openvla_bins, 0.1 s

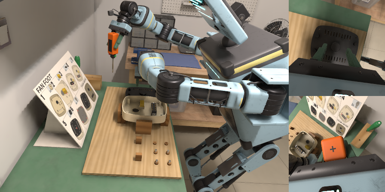R -166 -266 1117, -42 91 4, -77 -38 52, 42. L -2 -65 1203, -8 57 81, 100 6 6, 62. Base. Camera 1450, 9 -86 -50

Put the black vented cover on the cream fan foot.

128 128 128 128 128 128 75 128 128 129 128 128 128 144 128 128 128
